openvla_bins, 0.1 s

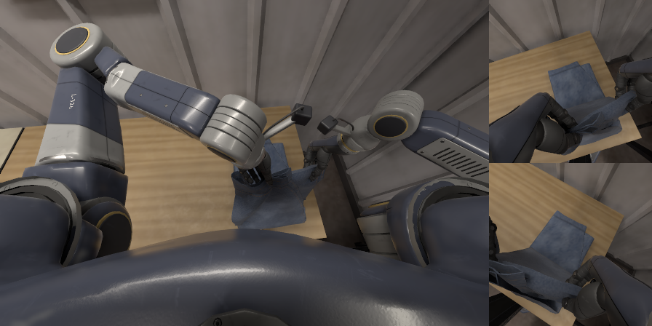R 192 31 481, -18 85 50, -17 -53 83, 5, tips 12 33 125, 22 53 126, 3 54 127, -13 49 122, -28 49 109. L 60 36 420, 40 71 58, 20 55 -81, 4, tips 14 -34 126, 21 -51 126, 4 -53 127, -13 -48 122, -28 -49 110. Base. Head 0 66. Camera 1568, 0 -41 -91

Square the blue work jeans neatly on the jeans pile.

128 128 133 129 129 130 0 128 128 128 128 128 128 128 128 128 128 128 128 128 128 128 128 126 133 129 129 129 0 128 128 128 128 128 128 128 128 128 128 128 128 128 128 128 128 128 128 128 128
